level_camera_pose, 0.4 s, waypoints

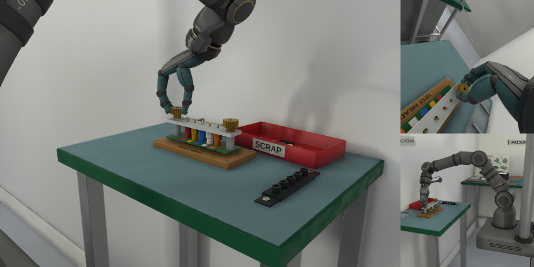R -46 131 647, 1 100 3, -86 -1 52, 19, tips 13 22 104, 20 53 105, 6 54 105. Base. Camera 206, 0 27 96, 100 0 0
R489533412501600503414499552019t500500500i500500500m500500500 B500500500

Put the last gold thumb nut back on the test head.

R489533412501600503481497598004t501513496i499494498m499493497
